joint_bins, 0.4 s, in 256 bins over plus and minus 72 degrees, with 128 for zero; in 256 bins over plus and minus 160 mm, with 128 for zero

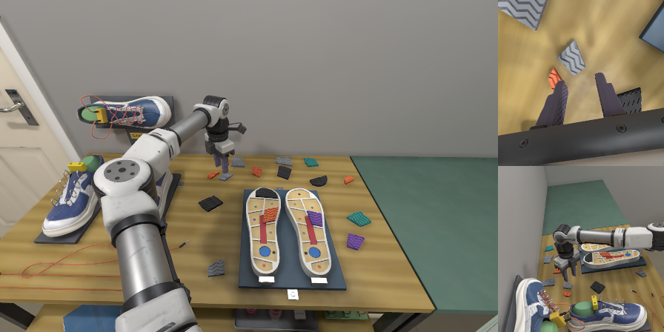R joints -13 98 95 62 80 89 27, 862 -198 869, 0 0 -100, -97 -25 0, 38. Torso joints 564. Base. Camera 249 -35 1367, 72 -32 -62, -40 -91 0

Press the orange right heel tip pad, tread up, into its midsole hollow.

134 123 132 106 130 126 123 87 128 128 128 128
